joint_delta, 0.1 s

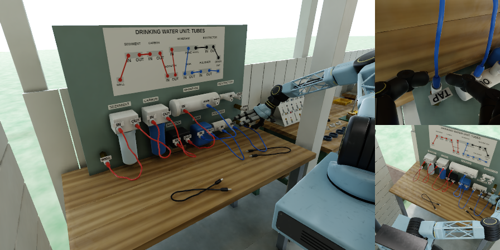R joints 80 73 58 82 -31 43 -105, 719 -476 74, 46 33 -82, 15 88 44, 26, tips 0 -26 158, 30 125 157, 0 23 160, -30 125 157. Torso joints 534. Base. Camera 8 627 636, 71 -58 -39, -64 -76 -3

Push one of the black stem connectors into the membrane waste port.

R541455491590498454525499t500500500i500500500m500501500r500500500 B500500500
